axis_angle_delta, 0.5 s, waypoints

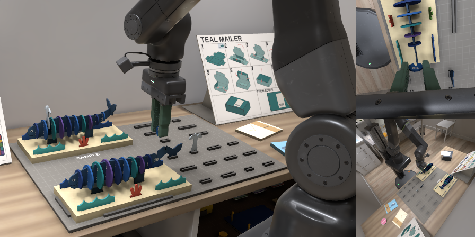R 455 -16 146, 0 0 -100, 97 -24 0, 22. Base. Camera -161 562 487, 65 -67 -35, -69 -72 9

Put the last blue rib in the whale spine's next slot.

position: 0.2 0.4 -2.8; rotation: 0.00 0.01 1.00 4.5; gripper: 1.7
base: 0.0 0.0 0.0
